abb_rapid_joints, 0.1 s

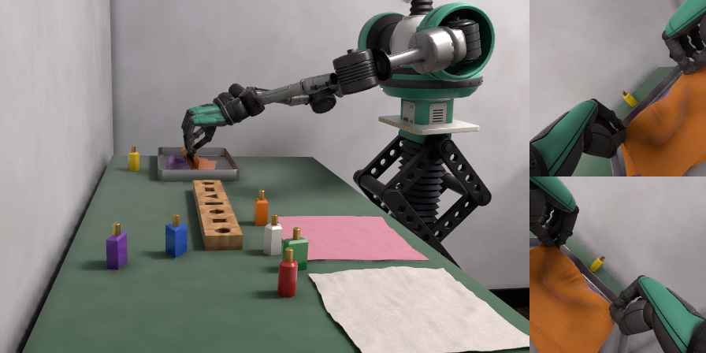R joints 39 32 -34 79 28 -40 14, 675 -217 77, 35 3 -94, 91 21 35, 0, tips 19 45 121, 22 51 126, 7 47 125, -12 47 121, -28 49 109. L joints 79 13 -99 64 20 -42 77, 681 -23 81, 36 -3 -93, -91 22 -36, 0, tips 21 -44 121, 22 -55 125, 5 -38 120, -13 -47 122, -28 -49 109. Torso joints 289. Base. Camera 767 1431 370, -20 -95 -24, -98 19 5
T_ROB_R: MoveAbsJ [39.5,31.6,-33.5,78.9,28.0,-39.6,14.3], vmax, fine, tool0;
T_ROB_R: g_MoveTo 0.0;
T_ROB_R: Set_thumb [18.8,44.5,120.8];
T_ROB_R: Set_index [22.3,50.9,125.9];
T_ROB_R: Set_middle [7.4,47.3,125.2];
T_ROB_R: Set_ring [-12.2,46.5,121.1];
T_ROB_R: Set_little [-28.0,48.8,109.1];
T_ROB_L: MoveAbsJ [78.9,12.7,-98.5,64.4,19.5,-41.9,77.0], vmax, fine, tool0;
T_ROB_L: g_MoveTo 0.0;
T_ROB_L: Set_thumb [20.8,-44.5,121.1];
T_ROB_L: Set_index [22.3,-54.9,125.4];
T_ROB_L: Set_middle [5.0,-37.7,120.2];
T_ROB_L: Set_ring [-12.7,-46.9,121.7];
T_ROB_L: Set_little [-27.9,-48.6,109.2];
Set_torso [288.7];
Set_base [0.0,0.0,0.0];

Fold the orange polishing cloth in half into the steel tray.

T_ROB_R: MoveAbsJ [38.3,33.7,-32.4,84.1,28.8,-43.4,15.7], vmax, fine, tool0;
T_ROB_R: Set_thumb [19.9,69.8,106.4];
T_ROB_R: Set_index [18.0,26.3,113.3];
T_ROB_R: Set_middle [4.7,37.8,119.4];
T_ROB_R: Set_ring [-12.3,47.1,121.3];
T_ROB_R: Set_little [-27.9,48.7,109.1];
T_ROB_L: MoveAbsJ [80.3,15.6,-97.8,70.8,20.7,-45.4,76.5], vmax, fine, tool0;
T_ROB_L: Set_thumb [19.9,-69.0,106.6];
T_ROB_L: Set_index [19.1,-33.6,115.2];
T_ROB_L: Set_middle [5.0,-36.6,119.8];
T_ROB_L: Set_ring [-12.7,-46.8,121.7];
T_ROB_L: Set_little [-27.9,-49.2,109.4];
